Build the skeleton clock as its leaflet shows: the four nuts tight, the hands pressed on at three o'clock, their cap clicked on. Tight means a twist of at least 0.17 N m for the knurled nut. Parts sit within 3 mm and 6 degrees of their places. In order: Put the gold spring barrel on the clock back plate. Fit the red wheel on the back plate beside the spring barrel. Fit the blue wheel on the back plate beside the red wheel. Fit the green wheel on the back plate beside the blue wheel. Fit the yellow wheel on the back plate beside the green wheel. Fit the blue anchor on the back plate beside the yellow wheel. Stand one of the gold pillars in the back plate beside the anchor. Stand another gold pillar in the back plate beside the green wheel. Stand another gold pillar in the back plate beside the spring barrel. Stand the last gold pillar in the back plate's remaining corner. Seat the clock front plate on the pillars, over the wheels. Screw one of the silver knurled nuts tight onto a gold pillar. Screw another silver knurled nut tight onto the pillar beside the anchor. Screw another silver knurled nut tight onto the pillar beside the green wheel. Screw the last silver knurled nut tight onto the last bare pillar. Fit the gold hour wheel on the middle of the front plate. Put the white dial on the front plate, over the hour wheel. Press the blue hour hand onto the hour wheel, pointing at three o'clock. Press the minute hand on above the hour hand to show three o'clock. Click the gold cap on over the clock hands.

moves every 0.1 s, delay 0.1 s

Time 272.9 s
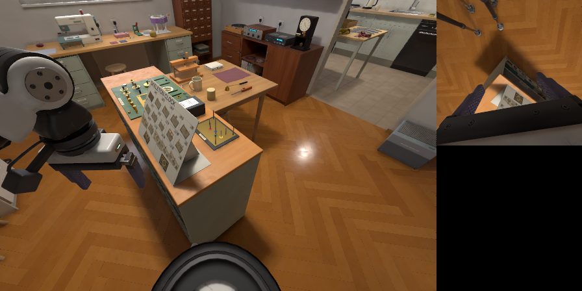C545 R443579300500600500400500497110e419550218

hold
R500497500
R500490500e500491500
R500482500e500482500
R500475500e500476500
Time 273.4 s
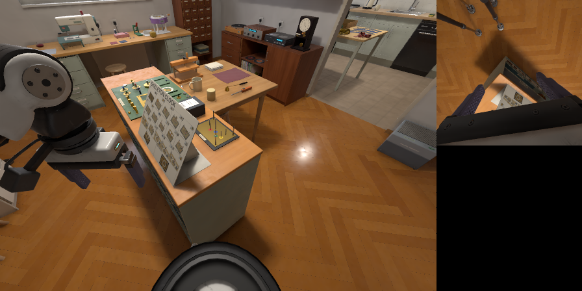C545 R443578300500600500400500497110e419551218

R500474500e500476501
R500475500e500477501
R500480500e500479499
R500489500e500485498
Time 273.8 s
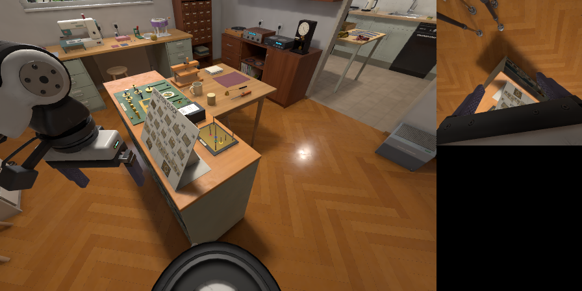C545 R443577300500600500400500497110e419551219

hold
hold
hold
hold
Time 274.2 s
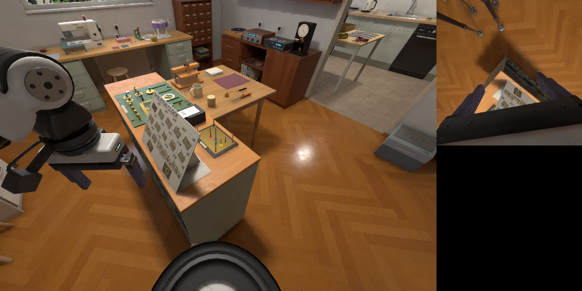C545 R443579300500600500400500497110e419550218

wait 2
B501502499
B501504498
B502506497
B502508496
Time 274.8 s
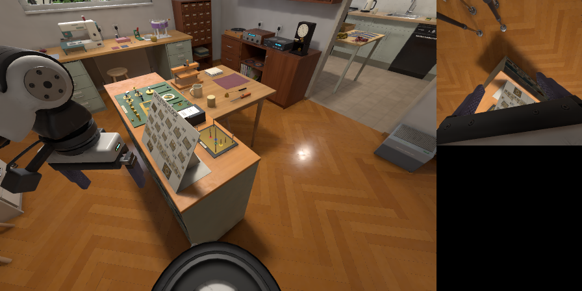C545 R443578300500600500400500497110e419550218

B503510495
B503511494
B504513493
B504515492
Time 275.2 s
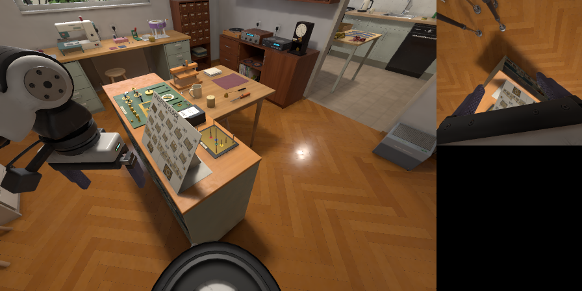C545 R443578300500600500400500497110e419550218

B505518491
B506519490
B507521488
B507522488
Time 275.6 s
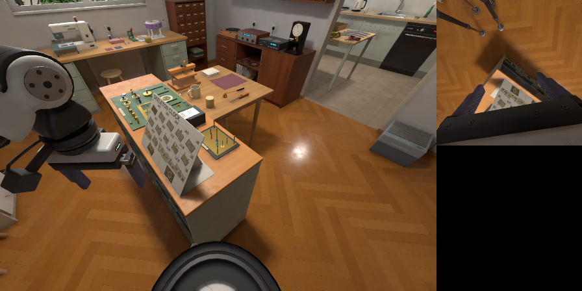C545 R443578301500600500400500497110e419550218

B507524487
B507526486
B508528485
B509529485
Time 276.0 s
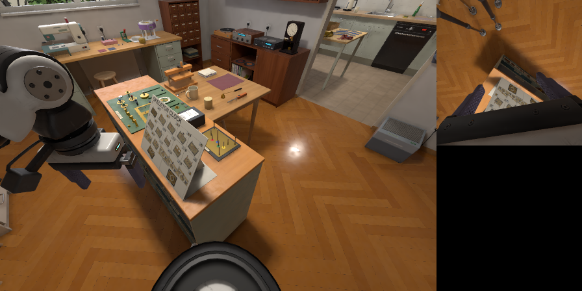C545 R443578301500600500400500497110e419550218

B510531484
B510532483
B510534482
B511535481
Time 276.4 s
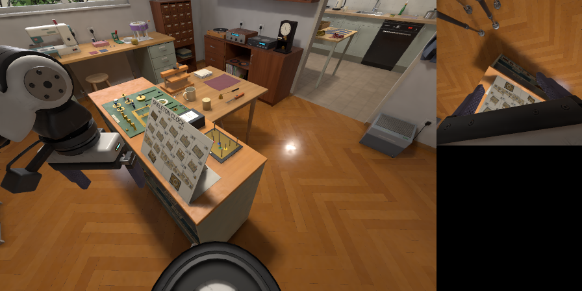C545 R443578300500600500400500497110e419550218

B511537480
B512538480
B512539480
B512540479
